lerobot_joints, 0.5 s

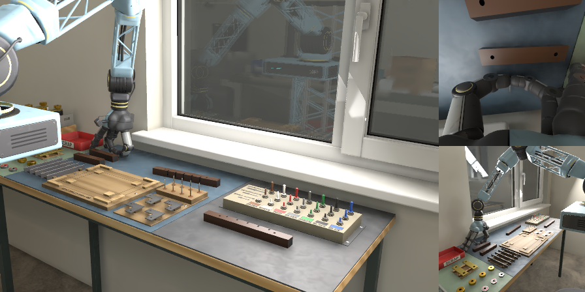R joints 2 59 31 98 -41 35 -31, 692 253 4, -3 7 -100, 14 99 7, 0, tips 0 -14 157, 30 116 164, 0 6 159, -30 113 167. Torso joints 513. Camera -450 -945 509, 80 53 -27, 55 -83 2
{"j1.pos": 2.4, "j2.pos": 58.6, "j3.pos": 31.0, "j4.pos": 98.5, "j5.pos": -40.8, "j6.pos": 34.6, "j7.pos": -31.3, "grip.pos": 0, "thumb_x.pos": 0.0, "thumb_y.pos": -13.6, "thumb_z.pos": 156.5, "index_x.pos": 30.3, "index_y.pos": 116.4, "index_z.pos": 163.9, "middle_x.pos": 0.0, "middle_y.pos": 6.2, "middle_z.pos": 158.6, "ring_x.pos": -30.3, "ring_y.pos": 113.2, "ring_z.pos": 166.5, "t1.pos": 512.8}

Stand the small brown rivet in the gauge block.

{"j1.pos": 3.1, "j2.pos": 57.1, "j3.pos": 32.0, "j4.pos": 98.9, "j5.pos": -39.9, "j6.pos": 35.7, "j7.pos": -31.8, "grip.pos": 0, "thumb_x.pos": 0.0, "thumb_y.pos": -12.5, "thumb_z.pos": 156.6, "index_x.pos": 30.3, "index_y.pos": 107.9, "index_z.pos": 169.4, "middle_x.pos": 0.0, "middle_y.pos": 3.9, "middle_z.pos": 157.7, "ring_x.pos": -30.3, "ring_y.pos": 111.9, "ring_z.pos": 167.0, "t1.pos": 512.8}
